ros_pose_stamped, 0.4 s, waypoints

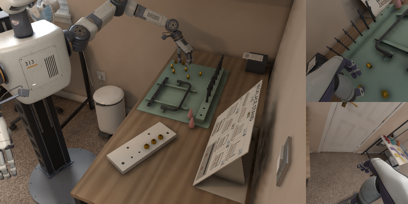R 442 -299 241, 0 0 -100, 91 -41 0, 96, tips 15 -12 123, 21 106 124, 4 106 125, -13 107 122, -28 104 102. L 313 742 78, 0 0 -100, -99 -10 0, 29, tips 15 -25 125, 24 -69 125, 6 -69 125, -10 -40 66, -21 -39 60. Base. Camera 1135 -402 897, -54 57 -62, 73 68 -1
right_pose: {position: {x: 0.4419, y: -0.2989, z: 0.2411}, orientation: {x: 0.840, y: 0.542, z: -0.002, w: 0.001}}
right_gripper: {position: 0.0960}
right_thumb: {thumb_x: 0.0149, thumb_y: -0.0120, thumb_z: 0.1231}
right_index: {index_x: 0.0211, index_y: 0.1057, index_z: 0.1242}
right_middle: {middle_x: 0.0040, middle_y: 0.1063, middle_z: 0.1253}
right_ring: {ring_x: -0.0125, ring_y: 0.1067, ring_z: 0.1216}
right_little: {little_x: -0.0281, little_y: 0.1044, little_z: 0.1022}
left_pose: {position: {x: 0.3131, y: 0.7415, z: 0.0777}, orientation: {x: 0.743, y: -0.669, z: 0.003, w: 0.000}}
left_gripper: {position: 0.0287}
left_thumb: {thumb_x: 0.0149, thumb_y: -0.0249, thumb_z: 0.1245}
left_index: {index_x: 0.0240, index_y: -0.0686, index_z: 0.1250}
left_middle: {middle_x: 0.0060, middle_y: -0.0686, middle_z: 0.1252}
left_ring: {ring_x: -0.0097, ring_y: -0.0399, ring_z: 0.0658}
left_little: {little_x: -0.0211, little_y: -0.0391, little_z: 0.0596}
base: {forward: 0.0000, left: 0.0000, turn_left: 0.000}

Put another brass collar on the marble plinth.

right_pose: {position: {x: 0.4420, y: -0.2989, z: 0.2411}, orientation: {x: 0.840, y: 0.542, z: -0.002, w: 0.002}}
left_pose: {position: {x: 0.2564, y: 0.8163, z: 0.0633}, orientation: {x: 0.738, y: -0.674, z: -0.002, w: 0.000}}
left_gripper: {position: 0.0284}
left_thumb: {thumb_x: 0.0152, thumb_y: -0.0244, thumb_z: 0.1245}
left_middle: {middle_x: 0.0059, middle_y: -0.0680, middle_z: 0.1251}
left_ring: {ring_x: -0.0097, ring_y: -0.0404, ring_z: 0.0659}
left_little: {little_x: -0.0208, little_y: -0.0390, little_z: 0.0597}
base: {forward: 0.0000, left: -0.0001, turn_left: 0.000}
